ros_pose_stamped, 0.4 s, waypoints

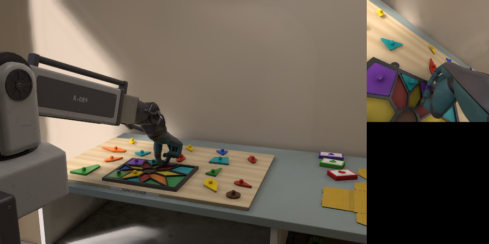R 677 20 20, 0 0 -100, 99 -11 0, 0, tips 18 35 103, 19 59 104, 7 33 75, -8 29 69, -17 30 61. Base. Camera -396 -684 489, 83 49 -24, 51 -86 0
pose: {position: {x: 0.6771, y: 0.0203, z: 0.0203}, orientation: {x: -0.744, y: -0.669, z: 0.000, w: 0.001}}
gripper: {position: 0.0000}
thumb: {thumb_x: 0.0176, thumb_y: 0.0353, thumb_z: 0.1035}
index: {index_x: 0.0195, index_y: 0.0587, index_z: 0.1039}
middle: {middle_x: 0.0069, middle_y: 0.0328, middle_z: 0.0752}
ring: {ring_x: -0.0080, ring_y: 0.0292, ring_z: 0.0692}
little: {little_x: -0.0167, little_y: 0.0304, little_z: 0.0611}
base: {forward: 0.0000, left: 0.0000, turn_left: 0.000}

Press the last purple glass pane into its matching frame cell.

pose: {position: {x: 0.6766, y: 0.0206, z: 0.0254}, orientation: {x: -0.743, y: -0.669, z: 0.000, w: -0.001}}
gripper: {position: 0.0005}
thumb: {thumb_x: 0.0176, thumb_y: 0.0380, thumb_z: 0.1028}
index: {index_x: 0.0196, index_y: 0.0540, index_z: 0.1019}
middle: {middle_x: 0.0068, middle_y: 0.0327, middle_z: 0.0758}
ring: {ring_x: -0.0083, ring_y: 0.0291, ring_z: 0.0681}
little: {little_x: -0.0164, little_y: 0.0306, little_z: 0.0625}
base: {forward: -0.0001, left: 0.0000, turn_left: 0.000}
